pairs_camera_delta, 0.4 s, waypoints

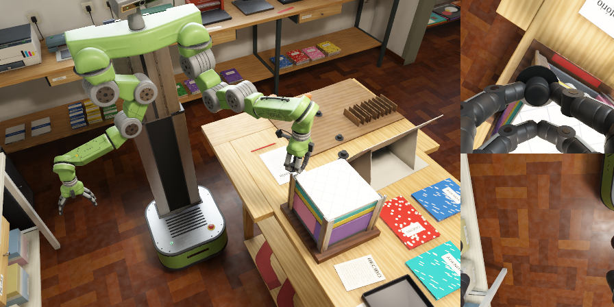R -701 239 1612, -6 76 65, 91 -22 34, 126, tips 18 -74 147, 18 74 147, -18 74 147, -18 -74 147. L 239 47 1251, 6 71 71, 59 -59 55, 16, tips 18 15 146, 18 -16 146, -18 -6 143, -18 6 143. Base. Camera 2070, -6 -71 -70

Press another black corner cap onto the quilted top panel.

R: position x=+0 y=+0 z=+0 thumb thumb_x=+0 thumb_y=+0 thumb_z=+0 index index_x=+0 index_y=+0 index_z=+0 middle middle_x=+0 middle_y=+0 middle_z=+0 ring ring_x=+0 ring_y=+0 ring_z=+0 | L: position x=+0 y=+19 z=+22 rotation rx=+0.3 ry=+0.7 rz=-0.7 grip=-15 thumb thumb_x=+0 thumb_y=-15 thumb_z=-6 index index_x=+0 index_y=+22 index_z=-9 middle middle_x=+0 middle_y=+8 middle_z=-4 ring ring_x=+0 ring_y=-9 ring_z=-4 | base forward=+0 left=+0 turn_left=+0.0
